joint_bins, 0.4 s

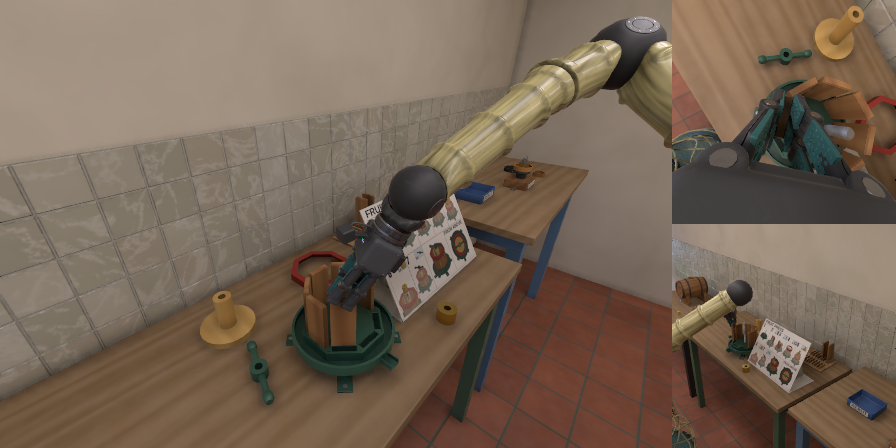R joints 126 23 62 119 92 41 44, 647 129 200, 31 40 -86, 79 -62 0, 11. Torso joints 564. Base. Camera 301 409 575, 71 -54 -45, -62 -78 -2

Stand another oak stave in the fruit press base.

127 128 127 128 127 128 128 0 128 128 128 128
